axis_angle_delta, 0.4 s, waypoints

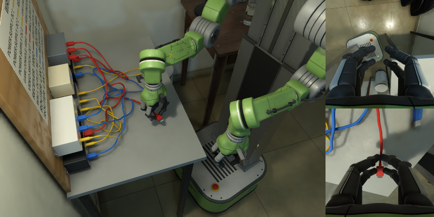R 383 -97 62, 0 0 -100, -99 -16 0, 0, tips 18 -5 147, 18 8 147, -18 15 145, -18 -14 145. L 278 198 51, 0 -1 -100, 94 -35 0, 20, tips 18 18 147, 18 -18 147, -18 -18 147, -18 18 147. Base. Camera 686 432 841, -34 -53 -78, -84 54 0

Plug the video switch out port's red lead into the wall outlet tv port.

right position: 4.4 -4.8 7.3; rotation: 0.01 -0.01 -1.00 23.7; gripper: 0.0; thumb: 0.0 4.3 -3.7; index: 0.0 -5.4 -5.5; middle: 0.0 -5.3 -4.7; ring: 0.0 5.1 -4.6
left position: 0.0 0.0 0.0; gripper: 2.0; thumb: 0.0 -0.1 0.0; index: 0.0 -0.1 0.1; middle: 0.0 0.0 0.0; ring: 0.0 0.1 0.0
base: 0.0 0.0 0.0
